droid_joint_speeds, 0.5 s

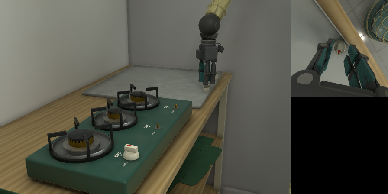R joints 150 60 -8 133 -98 -43 32, 453 -442 56, -1 0 -100, -36 93 0, 35. Torso joints 716. Camera 545 884 417, 13 -94 -32, -99 -13 -1

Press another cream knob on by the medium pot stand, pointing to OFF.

[-0.10, 0.02, 0.04, -0.02, -0.08, 0.02, 0.07, 0.69, 0.000]
